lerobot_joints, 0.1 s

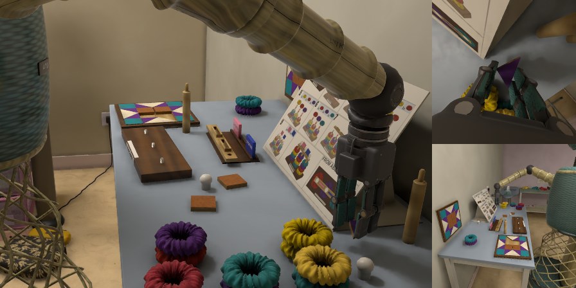R joints 113 40 47 90 -71 -63 -1, 826 -285 56, 1 0 -100, 64 -77 0, 34. Torso joints 608. Base. Camera 586 -1036 474, -1 93 -36, 100 2 3
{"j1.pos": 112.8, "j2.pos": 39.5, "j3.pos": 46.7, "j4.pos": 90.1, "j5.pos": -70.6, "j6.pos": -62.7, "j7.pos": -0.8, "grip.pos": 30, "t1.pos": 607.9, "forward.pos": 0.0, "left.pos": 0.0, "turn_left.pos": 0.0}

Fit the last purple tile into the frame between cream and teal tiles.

{"j1.pos": 116.0, "j2.pos": 40.2, "j3.pos": 48.2, "j4.pos": 90.3, "j5.pos": -68.9, "j6.pos": -66.9, "j7.pos": -1.5, "grip.pos": 27, "t1.pos": 607.4, "forward.pos": -0.1, "left.pos": 0.0, "turn_left.pos": 0.0}
